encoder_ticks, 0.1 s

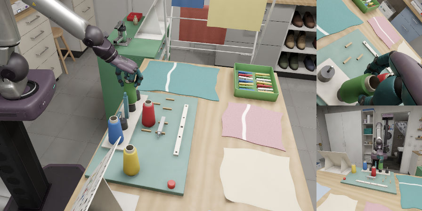R joints -10 9 -10 121 14 14 -15, 498 26 1047, 1 0 -100, 100 6 1, 37, tips 15 21 124, 23 73 125, 6 73 125, -10 42 56, -22 42 51. Torso joints 714. Base. Camera 621 -857 1637, 0 78 -62, 100 1 1
1935,2147,1934,3421,2207,2205,1873,37,15,21,124,23,73,125,6,73,125,-10,42,56,-22,42,51,714,0,0,2048

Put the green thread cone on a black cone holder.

1951,2174,1955,3441,2221,2151,1855,22,15,37,120,22,64,123,6,64,123,-10,42,56,-22,42,51,714,0,0,2048
